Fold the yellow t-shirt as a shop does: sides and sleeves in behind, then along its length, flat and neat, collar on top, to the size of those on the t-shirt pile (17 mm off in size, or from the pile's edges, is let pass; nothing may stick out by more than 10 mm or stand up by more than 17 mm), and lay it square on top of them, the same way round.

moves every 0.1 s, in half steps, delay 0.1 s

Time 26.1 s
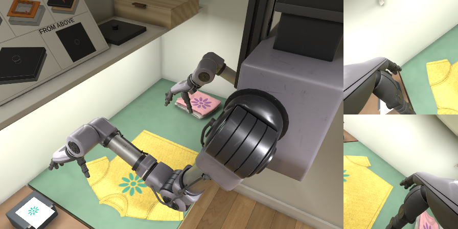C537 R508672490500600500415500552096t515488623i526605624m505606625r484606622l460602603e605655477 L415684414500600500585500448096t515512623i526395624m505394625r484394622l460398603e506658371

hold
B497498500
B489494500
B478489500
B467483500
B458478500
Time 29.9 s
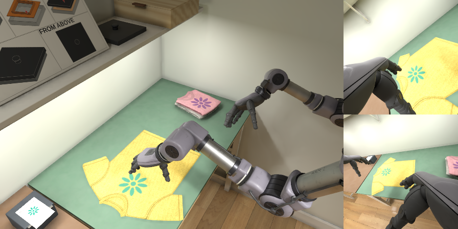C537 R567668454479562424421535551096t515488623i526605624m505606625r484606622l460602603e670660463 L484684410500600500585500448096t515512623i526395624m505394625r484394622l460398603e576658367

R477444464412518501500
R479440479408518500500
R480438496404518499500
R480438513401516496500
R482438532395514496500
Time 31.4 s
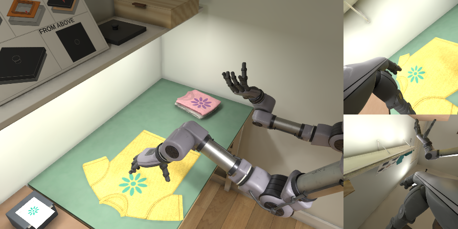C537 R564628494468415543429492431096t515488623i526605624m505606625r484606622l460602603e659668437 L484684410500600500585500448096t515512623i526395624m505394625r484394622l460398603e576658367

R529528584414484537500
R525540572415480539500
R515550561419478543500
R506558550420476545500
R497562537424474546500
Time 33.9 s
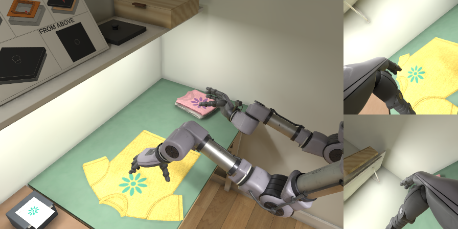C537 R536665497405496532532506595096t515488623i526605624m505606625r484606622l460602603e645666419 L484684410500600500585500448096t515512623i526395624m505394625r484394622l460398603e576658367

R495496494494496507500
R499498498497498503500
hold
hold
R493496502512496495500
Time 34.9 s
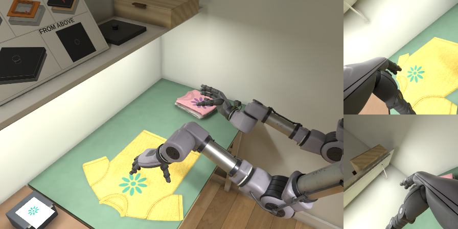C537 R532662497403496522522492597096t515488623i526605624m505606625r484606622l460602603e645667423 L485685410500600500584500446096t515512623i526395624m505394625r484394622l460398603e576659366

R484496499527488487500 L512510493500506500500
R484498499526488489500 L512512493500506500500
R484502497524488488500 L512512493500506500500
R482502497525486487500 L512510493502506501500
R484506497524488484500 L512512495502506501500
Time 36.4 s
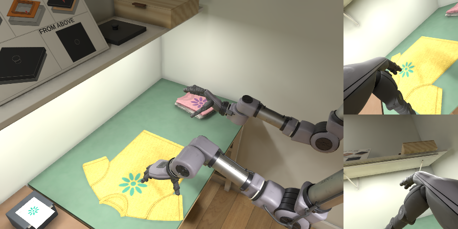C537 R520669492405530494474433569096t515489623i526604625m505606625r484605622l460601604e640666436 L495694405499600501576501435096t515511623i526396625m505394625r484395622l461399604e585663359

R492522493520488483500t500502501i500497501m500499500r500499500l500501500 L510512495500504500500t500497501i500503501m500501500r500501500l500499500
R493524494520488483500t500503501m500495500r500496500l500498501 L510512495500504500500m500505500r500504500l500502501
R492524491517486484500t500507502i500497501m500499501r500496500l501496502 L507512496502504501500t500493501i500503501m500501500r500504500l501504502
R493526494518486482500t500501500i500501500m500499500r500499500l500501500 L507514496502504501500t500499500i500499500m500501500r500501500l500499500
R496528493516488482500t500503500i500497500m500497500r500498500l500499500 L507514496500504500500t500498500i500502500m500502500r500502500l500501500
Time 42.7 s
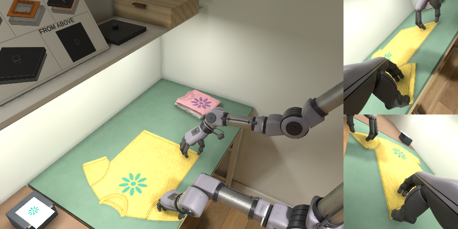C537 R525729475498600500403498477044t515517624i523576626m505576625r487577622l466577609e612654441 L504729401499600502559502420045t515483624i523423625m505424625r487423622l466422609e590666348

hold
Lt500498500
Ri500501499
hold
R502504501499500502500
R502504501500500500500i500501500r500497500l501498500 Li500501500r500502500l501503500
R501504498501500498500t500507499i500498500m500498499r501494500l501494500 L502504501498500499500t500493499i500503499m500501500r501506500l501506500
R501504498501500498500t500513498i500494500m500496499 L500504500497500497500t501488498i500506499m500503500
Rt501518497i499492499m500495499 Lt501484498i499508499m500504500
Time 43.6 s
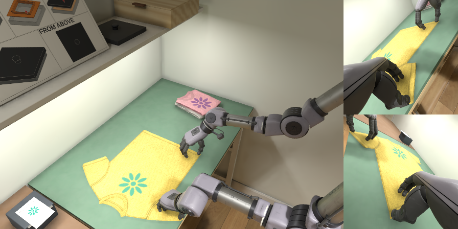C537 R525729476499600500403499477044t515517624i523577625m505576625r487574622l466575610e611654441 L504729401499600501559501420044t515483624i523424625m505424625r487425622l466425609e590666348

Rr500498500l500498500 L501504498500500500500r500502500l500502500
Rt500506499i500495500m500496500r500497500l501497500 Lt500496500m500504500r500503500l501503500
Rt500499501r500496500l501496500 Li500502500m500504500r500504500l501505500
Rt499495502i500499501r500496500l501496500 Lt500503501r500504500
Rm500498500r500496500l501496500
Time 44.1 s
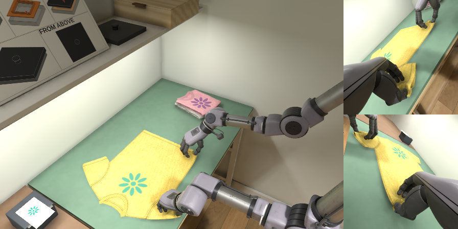C537 R525729475499600500403499477022t516532622i522569625m505570624r487568622l467569610e611654441 L504729401500600501559501420025t516469623i522432624m505427625r487432622l467432609e589666349

Rr500497500 Lt500505501i500499501r500499500l500499500
Ri500499500m500498500l501497500 Lt499505501m500503500r500497500l499497500
Rr500498500 Lt499500500m500501500r500499500l500499500
Rt500497500 Lt500494499i500501500m500502500r500502500l500502500
Lt500494499
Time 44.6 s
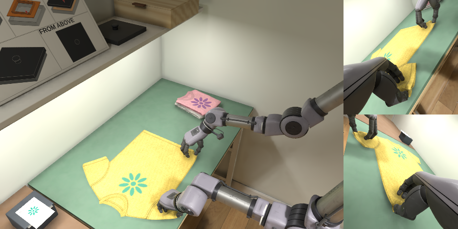C537 R525729475499600500403499477024t515530623i522569625m505568625r488564622l468564610e611654441 L504729401500600501559501420029t515474624i522432625m505428625r487432622l467431609e589666349

Rt500501500i500498500m500498500 Lt501492498i500503499m500503499
Rt500506499i500496499m500497500 Lt501491498i500505499m500504499r500501500l500501500
Rt501513497i499492498m500496499 Lt501487496i499508498m500505499r500501500l500501500
Rt501518495i499489498m500495499r500499500l500499500 L502504499t501487496i499509498m500505499
Rt501513496 Lt501491497m500504499r500502500l500502500
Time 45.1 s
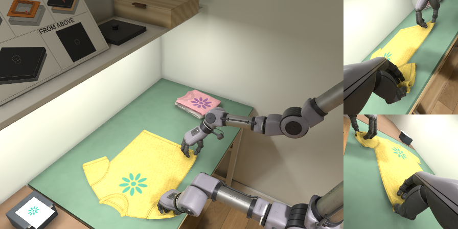C537 R525729475499600500403499477017t516533623i522566624m505566624r488563622l468564610e611654441 L504729401500600501559501420013t516461621i522435624m505431624r488435622l468434609e589666349

Rt500505499i500496500m500497500r500498500l500498500 Lt500498500r500503500l501502500
Rt500497502r500497500l501497500 Lt500503502i500501500m500502500l501503500
Rt499494503i500501501r500496500l501497500 Lt499506503i500500501r500502500
Rt499493503m500499501l501497500 Lt499507503i500499501m500500501r500502500
Rt499494502i500502501r500497500 Lt499506502i500498501l500501500
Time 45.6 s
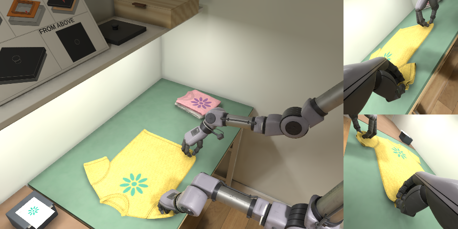C537 R525729475499600500403499477004t516542621i522559624m505562624r488560622l469561610e611654441 L504729401500600501559501420006t516457621i522439624m505434624r488438622l469437609e589666349

Rl500498500 Li500499501m500501501r500502500l500502500
Rt500497501m500499500r500498500l500498500 Lt500503501i500498501
Lt500503501
Rt500498501 Lt500502501r500501500
Rt500497501i500502501r500502500l500502500
Rt500496501r500505500l499505500 Lt500498500i500499500m500502500l500501500
Rm500499501 Lt501493498i500502499m500503499
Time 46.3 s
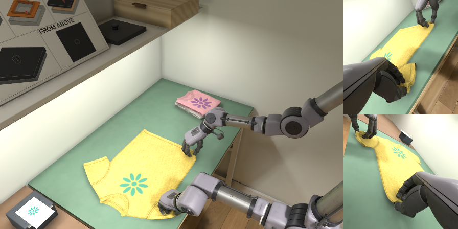C537 R525729475499600500403499477010t515535624i522560625m505561625r488557622l470558610e611654441 L504729401500600501559501420013t515465624i522439625m505434625r488441622l469439609e589666349

Rt500500501i500500501r500501500l500501500 Lt501487496i500506499m500505499r500501500
Rt500501500m500501500r500497500l501497500 Lt502480492i499510497m500507498
Rt500509498i500496499m500498499r500495500l501495500 Lt502482492i499511497m500507498
Rt501516494i499492497m500495498r500495500l501495500 Lm500506498r500501500l500501500
Rt502520493i499490496m500494498 Lt503484492i499512495m500506498r500502500l500502500
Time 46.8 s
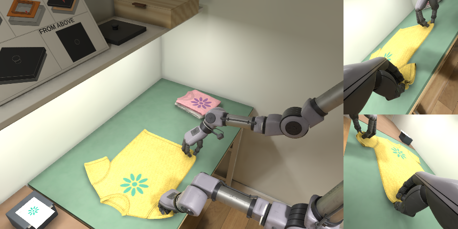C537 R525729475499600500403499477007t515538623i521558625m505561625r488557622l470558610e611654441 L504729401500600501559501420000t515454621i522441625m505439624r488442622l469440609e589666349

Rt503522490i499488495m500493497 Lt503483492i499513495
Ri499488495
Rt503519490i499487495m500495498r500499500l500499500 Li499514495m500505498l500501500
Rt503519491 Lt503483491m500506498r500501500
Ri499486495m500494498r500499500l500499500 Ll500501500
Rr500499500l500499500 Lt503482491
Rt504520490i499485494r500499500l500499500 Li499515495
Rm500493498r500499500l500499500
Rr500499500l500499500 Lm500506498r500501500l500501500
Li499515494
Ri499485494r500499500l500499500
R502502501 L502502499t503481491m500506498
R502500501 L502498499500502500500
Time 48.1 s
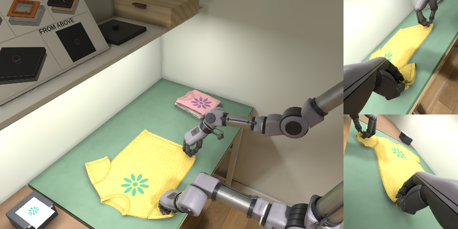C537 R525729475499600500403499477000t515545622i521557625m505556625r489552622l471553610e611654441 L504729401500600501559501420000t515453621i522441625m505441624r489445622l470444609e589666349

R502498501t504521490 L502492499
R502496501 L502486501502502501500i499516494m500507497r500501500l500501500
R502494501i499484494m500493497 L499478504501504502500
R502490501499500502500r500499500l500499500 L499474504503504503500
R504486501499500504500t504521489 L499470504503504503500
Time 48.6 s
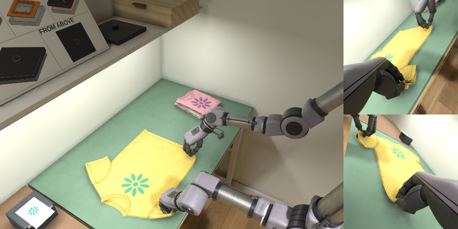C537 R526729476499600500403499477000t515546622i521557625m505556625r489552622l471553610e612654441 L504726401499600502558502418000t515453621i522440625m505441625r489445622l470445609e590666348

R506486502499500504500t504522489 L499468502503506503500
R504486501499500504500i499484493r500499500 L499466504505506504500
R504484501499500504500 L497466503506506502500
R504482501499500504500m500492496 L496464505506508502500
R506482500499500504500 L496464505505508504500
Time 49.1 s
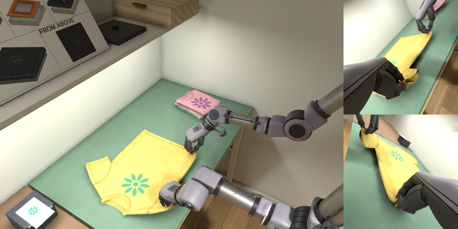C537 R527724476496600499403496477000t515545622i521556625m505556625r489550622l471552610e615656440 L504717402496600506553507416000t515453621i522440625m505441625r489446622l470445609e590667347

R506480500498500506500 L498464506507506504500
R506480500498500506500 L498464506507506504500
R506478500498500506500 L496462505507508504500
R508476500498500506500 L494462507509508505500
R508474500498498508500 L496462507510508503500
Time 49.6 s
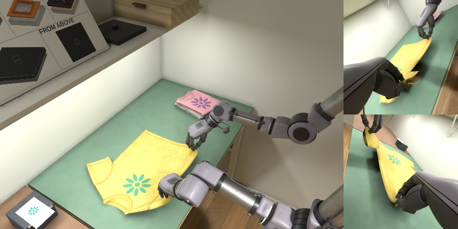C537 R528719476491600498403491477000t515545622i521556625m505556625r489550622l471552610e619658438 L503707404493599512547514413000t515453621i522440625m505441625r489446622l470445609e589667345

R510474501498498508500 L496462507510508503500
R510472501497500510500 L493460508509510505500
R511472499497500510500 L494460507509510505500
R511474499498498508500 L494462507510508503500
R508474500498498508500 L494466507510506503500
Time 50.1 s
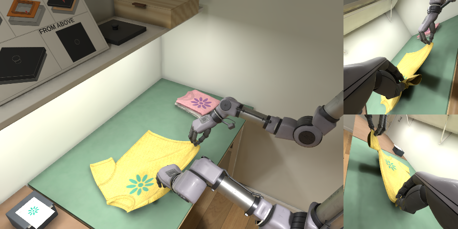C537 R530712476483598496404483476000t515545622i521556625m505556625r489550622l471552610e625661437 L501697406490597521539523411000t515453621i522440625m505441625r489446622l470445609e586667342

R506478500498500508500 L494472507508506502500
R506482500496500505500 L497480503506506502500
R504490501 L499486504506504502500
R502494501499500502500 L499490502
Li499517493
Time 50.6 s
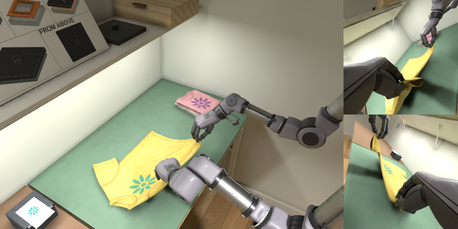C537 R532706476478597494406477476000t515545622i521556625m505556625r489550622l471552610e628662437 L500689408489595529533531411000t515452621i522440625m505441625r489446622l470445609e583666340

hold
hold
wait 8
R502498501 L500498500
R502494501499500502500 L499494502502502501500
R504490501499500504500 L501488502504504501500
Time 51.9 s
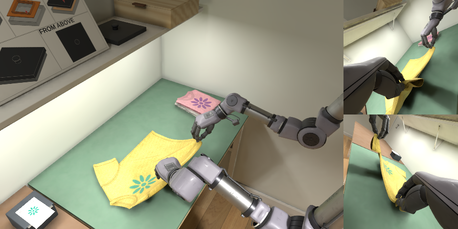C537 R532705476477597494406476476000t515545622i521556625m505556625r489550622l471552610e629663437 L500689408489595529533531411000t515452621i522440625m505441625r489446622l470445609e583666339

R504486501499498504500 L501484502504504501500
R506482502498498506500 L503480503506504502500
R508474502498500508500 L503474503508506502500
R510472503498500508500 L505470504508508502500
R512470503498500508500 L505466504508508502500
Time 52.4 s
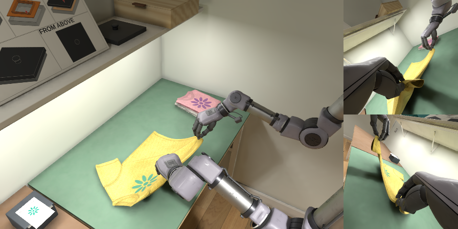C537 R533701476473596493407472476000t515545622i521556625m505556625r489550622l471552610e631663438 L501684409489594533529535411000t515452621i522440625m505441625r489446622l470445609e582666338

R511468505498500508500 L505464506510506503500
R510468503497500510500 L505468506510506503500
R512470503497498510500 L505466506510508503500
R512470503498498508500 L505466506508508502500
R512468503498500508500 L507466506508506500500
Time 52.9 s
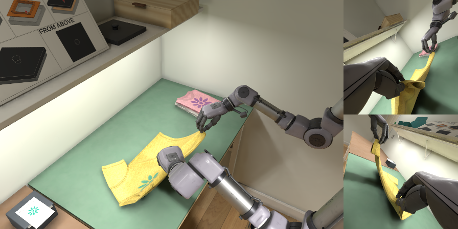C537 R536692477465593491410463476000t515546622i521556625m505556625r489550622l471552610e637665440 L502674411489590542522543413000t515452621i522440625m505441625r489446622l470445609e578665334

R512466503498500508500 L507466504508506500500
R512468503498500508500 L505466504508506502500
R512468503498498508500 L505466506508506502500
R512470503498498508500 L507466506508506500500
R513470506498500508500 L507466506508506500500
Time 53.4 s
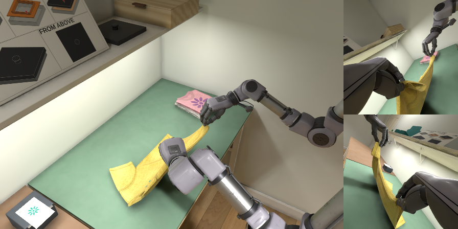C537 R539683478458590489413457476000t515546622i521556625m505556625r489550622l471552610e642666443 L504665413491587549516550415000t515452621i522440625m505441625r489446622l470445609e575665332

R512468503498500508500 L507466504508506502500
R512468503498500508500 L507468504508506500500
R513468504496500507500 L507468506508506500500
R513468504498498508500 L507466506506504502500
R513468504498498508500 L508466507506504500500
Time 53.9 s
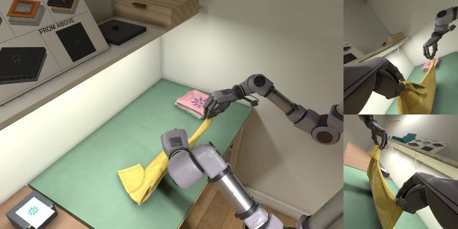C537 R542675478453587487416451477000t515546622i521556625m505556625r489550622l471552610e647666446 L506657414492583555512556418000t515452621i522440625m505441625r489446622l470445609e573664330

R512468503498500506500 L507466506506504500500
R512468503498500506500 L507466504506504502500
R513468506498500508500 L509466505506504502500
R515468505498500508500 L508468507506504500500
R513468504496500505500 L508468507506504500500
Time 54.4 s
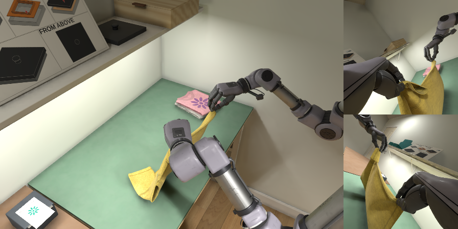C537 R545666480447584486419445477000t515546622i521556625m505556625r489550622l471552610e653665452 L508647416494580560508560420000t515452621i522440625m505441625r489446622l470445609e570663330

R512466503498498506500 L509466505506504500500
R513466504498498508500 L511466505506504500500
R515468505498500506500 L511466505506504500500
R515468505498500506500 L512468503506502502500
R513466504498500506500 L512466503506502502500
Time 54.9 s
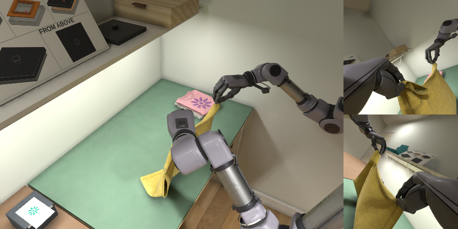C537 R549657481443580484423441478000t514546622i521556625m505556625r489550622l471552610e659663458 L511638418496576564505564424000t515452621i522440625m505441625r489446622l470445609e567662331

R515468506498500506500 L513466506504504499500
R515468505498498506500 L513466506504504499500
R515466505498498506500 L513466504506502500500
R515466505498500506500 L515468505506502500500
R515466505498500506500 L515466505504504501500
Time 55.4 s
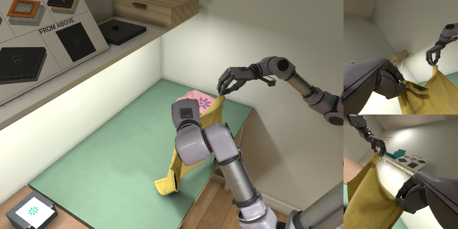C537 R553648482439577482426436478000t514546622i521556625m505556625r489550622l471552610e667659467 L514629419497573568503568427000t515452621i522440625m505441625r489446622l470445609e565661332

R515468506498500506500 L513466506504504501500
R515468505498500506500 L515466505504502499500
R515468505498500506500 L515468505504502499500
R515466505498498506500 L515466505504502499500
R515466506498500506500 L515468505504502501500
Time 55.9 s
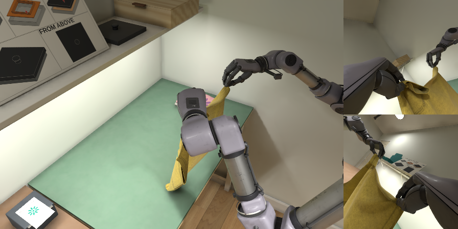C537 R557638483435573481430432479000t514546622i521556625m505556625r489550622l471552610e677650478 L519619420499570571501571430000t515452621i522440625m505441625r489446622l470445609e563660337

R513470504497500503500 L513472504504500501500
R512478502497500503500 L512478503
R510482503 L508482502502500499500
R506488502 L506488502
R504492501 L504492501
